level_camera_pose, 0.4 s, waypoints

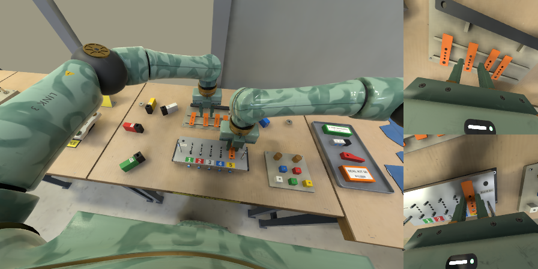R 113 432 247, 0 100 1, 99 0 -13, 21. L 21 442 426, 0 100 0, 100 0 -4, 33. Base. Camera 496, 0 82 58, 100 0 0
R528608312500600501599500487021 L505610357500600500600500496033 B500500500

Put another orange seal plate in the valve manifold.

R528612312500600501599500487000 L505617357500600500600500497033
